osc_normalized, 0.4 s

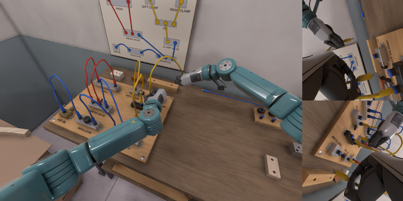R 684 -225 159, 87 15 -47, -26 95 -17, 0, tips 18 38 107, 19 52 108, 7 45 62. L 609 -63 141, 82 39 -42, -50 85 -20, 0, tips 18 -38 106, 19 -52 108, 6 -45 63. Base. Head -7 46. Camera 134 -10 585, 69 -9 -72, -13 -99 0

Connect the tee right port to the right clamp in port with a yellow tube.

[0.000, 0.000, 0.000, 0.000, 0.000, 0.000, 0.99, -0.003, -0.032, 0.023, -0.004, 0.025, 0.023, 0.000, 0.000, 0.000, 0.042, 0.019, -0.064, -0.003, -0.005, 0.002, 1.00, 0.000, 0.000, 0.000, 0.000, 0.000, 0.000, 0.000, 0.000, 0.000, 0.000, 0.000, 0.000, 0.000, 0.000]
